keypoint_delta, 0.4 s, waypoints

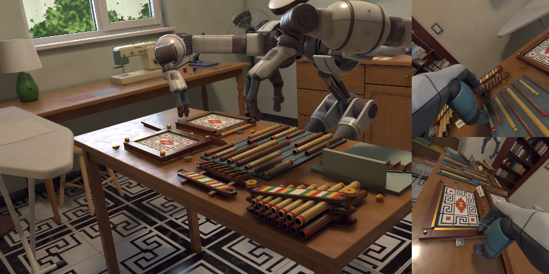R -135 404 1625, 4 100 4, 17 3 -99, 35, tips 21 30 153, 30 86 155, 5 85 154. L 139 289 1094, 0 100 0, 83 0 56, 58, tips 22 -19 153, 30 -97 155, 6 -97 155. Base. Camera 1265, -3 31 95, 99 10 0

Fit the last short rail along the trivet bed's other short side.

R437499490525502483464500500t500500500i500499500m500499500 L500499500496501496504501502t500500500i500500500m500500500 B500500500
